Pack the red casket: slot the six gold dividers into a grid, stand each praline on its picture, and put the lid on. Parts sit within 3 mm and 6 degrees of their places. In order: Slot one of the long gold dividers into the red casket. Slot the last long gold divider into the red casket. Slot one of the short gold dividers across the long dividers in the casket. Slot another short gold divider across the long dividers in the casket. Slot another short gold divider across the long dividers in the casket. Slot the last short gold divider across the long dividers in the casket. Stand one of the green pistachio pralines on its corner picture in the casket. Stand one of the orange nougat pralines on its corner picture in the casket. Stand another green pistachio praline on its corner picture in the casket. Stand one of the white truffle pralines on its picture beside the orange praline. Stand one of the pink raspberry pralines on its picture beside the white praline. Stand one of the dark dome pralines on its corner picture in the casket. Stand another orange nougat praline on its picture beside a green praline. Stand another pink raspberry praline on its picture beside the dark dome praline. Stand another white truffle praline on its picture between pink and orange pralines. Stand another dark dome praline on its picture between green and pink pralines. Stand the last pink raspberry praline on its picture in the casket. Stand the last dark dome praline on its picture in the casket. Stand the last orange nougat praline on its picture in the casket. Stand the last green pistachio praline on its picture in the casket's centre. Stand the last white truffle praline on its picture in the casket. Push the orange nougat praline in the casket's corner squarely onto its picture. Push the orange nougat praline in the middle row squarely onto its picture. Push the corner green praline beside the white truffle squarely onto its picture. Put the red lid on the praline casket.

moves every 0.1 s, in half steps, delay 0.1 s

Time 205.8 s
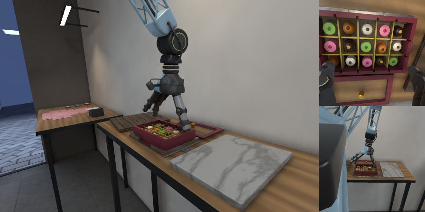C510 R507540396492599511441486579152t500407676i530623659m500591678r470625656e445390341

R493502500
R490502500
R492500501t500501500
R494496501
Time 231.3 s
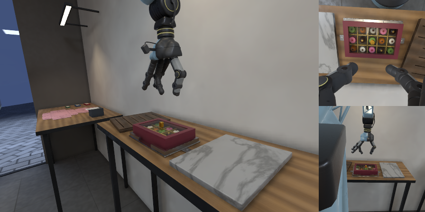C510 R508510394500600500440500580060t500458676i530619662m500541678r470625657e427373347

Ri500505496
hold
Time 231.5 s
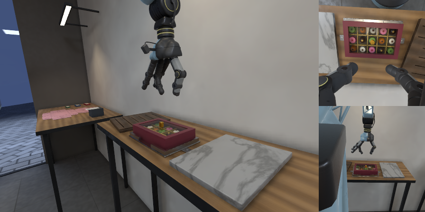C510 R508510394500600500440500580060t500458676i530621660m500541678r470625657e427373347

hold
Ri500502498
done
